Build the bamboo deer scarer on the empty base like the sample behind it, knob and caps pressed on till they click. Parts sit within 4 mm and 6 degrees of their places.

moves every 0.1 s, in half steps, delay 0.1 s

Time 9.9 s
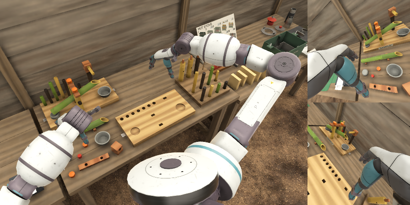C549 R514725502500600499417500556119t521486652i530630654m506630655e633657429 L412732400500600500583500444119t522514652i530370654m506370654e384701283

hold
R500496500 L500496500
R500488500e508512507 L500488500e499516507
R502478499e515516512 L500476500e501522511
R500466500e516510514 L503468501e503516514
R500458500e514500513 L503458501e505502513
R502448499500500500500e511494512 L502450499e507494512
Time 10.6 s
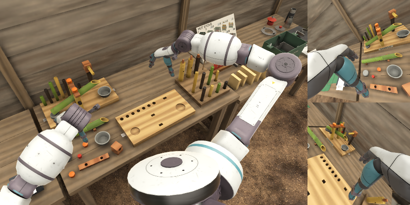C549 R514721502499600499417500556119t521486652i530630654m506630655e635659431 L412727400500600501583500444119t522514652i530370654m506370654e384703285

R500446500e510488511 L499444498501500502500e508486511
R500450500e507482510 L500450500e506480508
R500454500500500500500e505480509 L500454500e506478508
R500456500e506480508 L501458502e508476507
R500456500e506478508 L500456500e507472505
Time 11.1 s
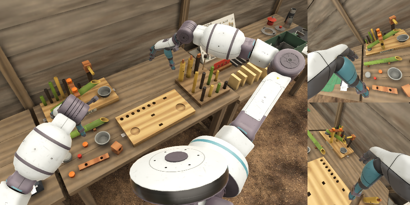C549 R515707502499600500417499556119t521486652i530630654m506630655e638655434 L412713400499600501582501443119t522514652i530370654m506370654e386698288

R500454500e506476508 L500452500e509468504
R500452500e504474507 L499450498e509468504
R500454500501500502500e504476507 L500454500e509468504
R500456500e505476506 L500456500e510468502
R500454500e505474509 L503454501e510466502
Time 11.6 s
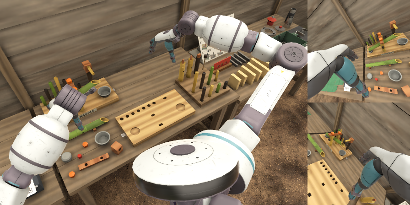C549 R515695502498600500417499556119t521486652i530630654m506630655e639649436 L412701400499600501583501444119t522514652i530370654m506370654e388690289

R502452499e503474510 L502450499501500502500e512462501
R502450499e503476510 L502452499e513462500
R500450500e503476510 L500452500e512462498
R500452500e503478510 L500452500e515462499
R500454500e503482510 L500454500e517464498
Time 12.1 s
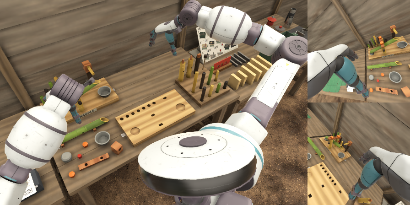C549 R515683502498600500417498556119t521486652i530630654m506630655e640643438 L412689400499600501582502443119t522514652i530370654m506370654e392681289

R499452498e502486512 L502452499e519462497
R502456499502500499500e500492513 L502456499e520462494
R500458500e499500516 L500458500e521466493
R498460501e494514519 L500462500e524470494
R496464500e486538525 L498466501e529476494
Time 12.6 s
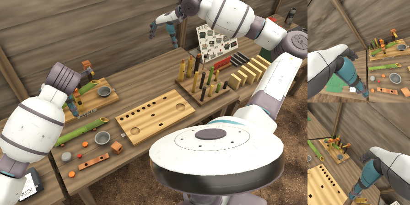C549 R515671502498600501417498556119t521486652i530630654m506630655e640642442 L412677400499600501583502444119t522514652i530370654m506370654e397672287

R498478501499500498500e469590535 L498480501499500498500e531480490
R499492503e452624537 L497494504e529494494
R496506505498500496500e453602527 L497508504499500498500e519514501
R497514504e473554512 L496514502e505522506
Re491512505
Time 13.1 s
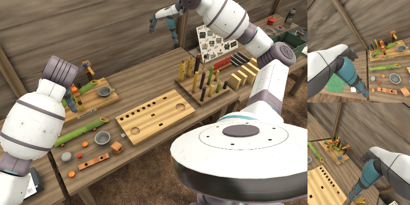C549 R515669502499600499417500556119t521486652i530630654m506630655e631662448 L412675400500600500582500443119t522514652i530370654m506370654e402672287

L501488497
hold
hold
B500499499
B500496494
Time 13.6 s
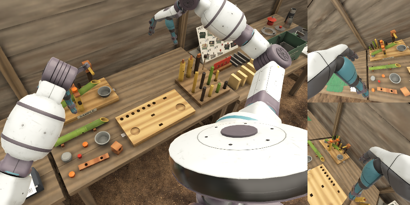C549 R514668502500600499417500556119t521486652i530630654m506630655e631662449 L412675400500600501582500443119t522514652i530370654m506370654e402672287

B500491486
B499485476
B498479467
B497474460
B497470453
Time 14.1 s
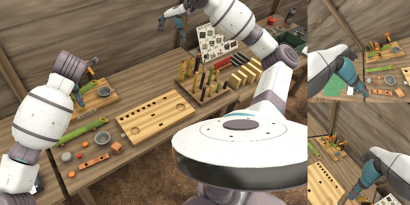C549 R529668508500600500421500561119t521486652i530630654m506630655e643662448 L421675412500600501579500439119t522514652i530370654m506370654e405672300

B497466448
B497464443
B496462441
B496461439
B496461439
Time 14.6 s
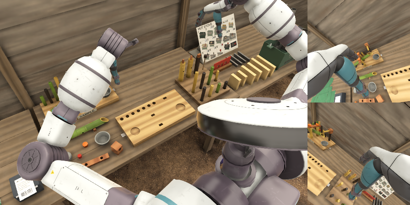C549 R580668521500600499433500574119t521486652i530630654m506630655e681662441 L456675447500600500566500425119t522514652i530370654m506370654e420672339

B496462439
B496463442
R498498496 B497465446
B497469451
B498473457
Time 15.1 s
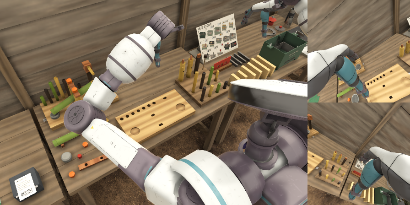C549 R640668524499600500450500587119t521486652i530630654m506630655e721662425 L503675477500600500550500413119t522514652i530370654m506370654e444672379

B498478465
B499483473
B499488482
B500494491
hold
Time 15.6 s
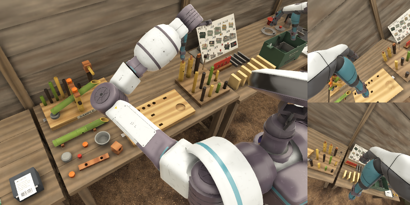C549 R673669520499600500460500592119t521486652i530630654m506630655e742662412 L531675489500600500539500408119t522514652i530370654m506370654e462672399

hold
hold
hold
hold
hold
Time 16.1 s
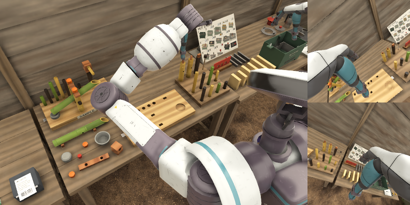C549 R672668520500600500461500592119t521486652i530630654m506630655e742662412 L531675489500600501539500408119t522514652i530370654m506370654e462672399

L500502500
L491504500
L481510499499500498500
L471516497
L463524495498502496500
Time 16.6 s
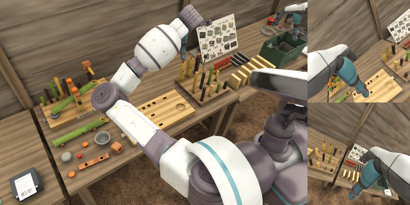C549 R673668520500600500461500592119t521486652i530630654m506630655e742662412 L530676489501600500539500408119t522514652i530370654m506370654e460673397

L454528495498502496500
L444534493499502494500
L434540490499500494500
L425546485499502494500e455528440
L418550482499502494500e453528432
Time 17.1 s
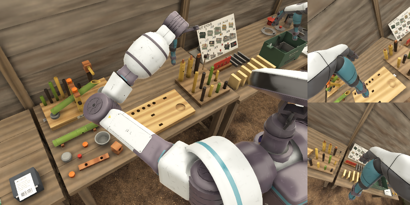C549 R673668520499600500461500592119t521486652i530630654m506630655e742662412 L517684487505600499538497407119t522514652i530370654m506370654e451680386

L413554476499502494500e451530424
L409556469499502494500e452532417
L404560464e452530410
L402560459500502496500e454526404
L399560454
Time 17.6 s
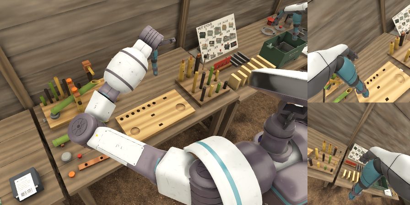C549 R673668520499600500461500592119t521486652i530630654m506630655e742662412 L497697481509600498536495407119t522514652i530370654m506370654e441686370

L398558448
L398556443501500497500
L400552439
L403550436500502500500
L408544433502502504500
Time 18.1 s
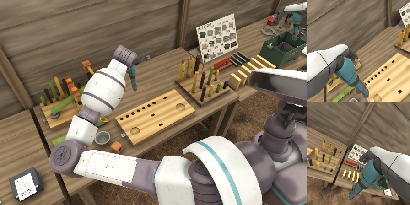C549 R673668520499600500461500592119t521486652i530630654m506630655e742662411 L469712467511599498535495406119t522514652i530370654m506370654e430691338

L413540433
L419534432500500504500
L424528434500500504500
L430524435501502506500
L436520439501502506500
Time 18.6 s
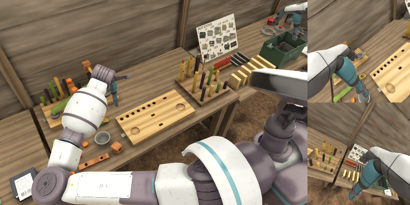C549 R673668520499600500461500592119t521486652i530630654m506630655e742662411 L449721452508600499534497406119t522514652i530370654m506370654e426688318

L443514444501502506500
L451512449500502504500
L456510455500502504500
L464506462500500504500
L473504469500500504500
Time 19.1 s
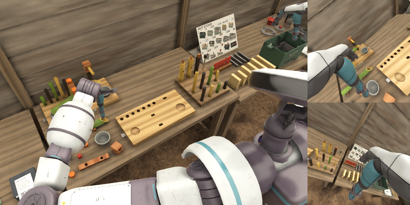C549 R673668520499600500461500592119t521486652i530630654m506630655e742662412 L434725437502600500532500405119t522514652i530370654m506370654e424680298

L479502477
L484500483499502503500
L491500491
hold
hold
